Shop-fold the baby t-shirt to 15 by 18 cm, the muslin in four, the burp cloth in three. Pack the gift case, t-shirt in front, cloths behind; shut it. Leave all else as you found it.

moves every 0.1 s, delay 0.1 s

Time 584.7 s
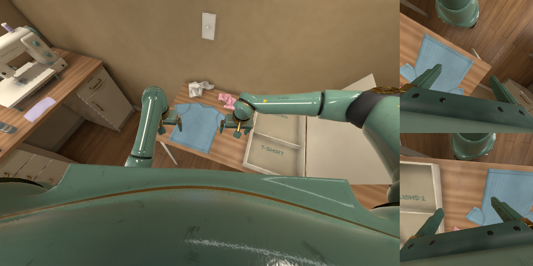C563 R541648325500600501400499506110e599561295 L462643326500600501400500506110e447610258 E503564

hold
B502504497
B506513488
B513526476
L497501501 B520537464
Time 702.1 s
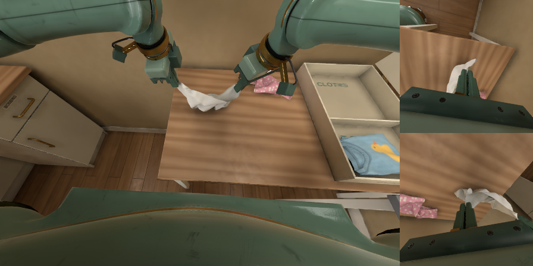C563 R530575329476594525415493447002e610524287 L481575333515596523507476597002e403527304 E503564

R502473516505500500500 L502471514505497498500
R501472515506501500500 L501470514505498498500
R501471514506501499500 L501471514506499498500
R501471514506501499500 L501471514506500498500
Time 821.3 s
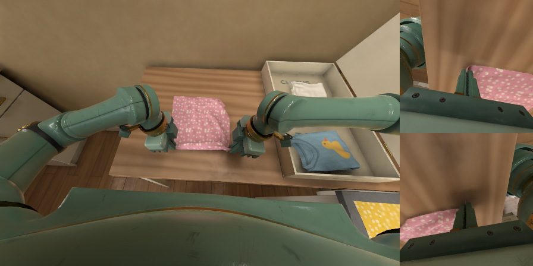C563 R528611287474596495495493400003e614553281 L476611289517598492507507600003e399579284 E503564

hold
hold
hold
hold
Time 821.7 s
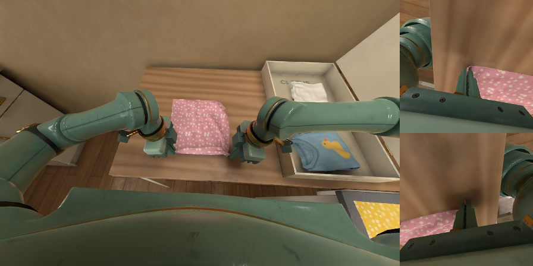C563 R528612284474596493495491400003e614554281 L476611287517598490507509599003e399579284 E503564

R501487503498499500500 L498489503498500500500
R502475507496499500500 L497479507496500501500e500484513
R503470512495499500500 L496474512496500501500e500480516
R503472515495500500500 L496476515495501500500
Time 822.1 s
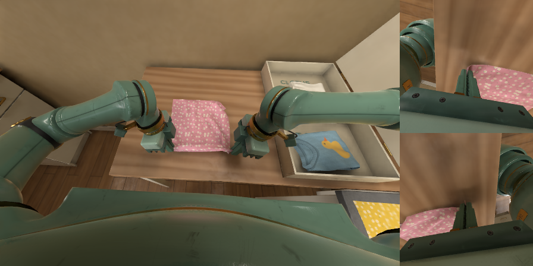C563 R528604287474596489496487401003e614548282 L475605290516598486507513599003e399574288 E503564

R503477522494500500500 L496480521494501500500
R503483526493499501500 L497485523494501501500
R502491519 L498491516496500501500
L499497507
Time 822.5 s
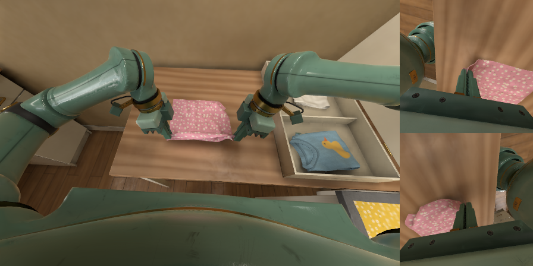C563 R529596296473594481497479402003e613543284 L475598297516596479507520598003e399568293 E503564

R501499500
hold
hold
R501501509498500499500 L499502507498501501500
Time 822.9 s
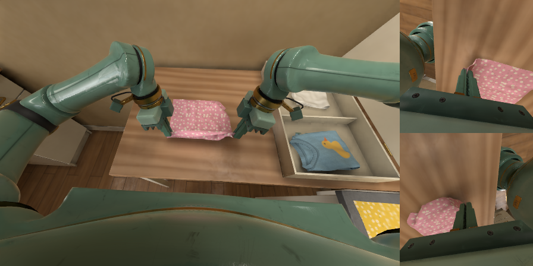C563 R529596296473594481497479402003e613543284 L475598298516596478507521598003e399568293 E503564

R501502518496499499500 L498503514496501501500
R500503523495499500500 L499504518495501501500
R500504522495499500500 L499504518496500501500
R500507521496500500500 L499506516496500501500
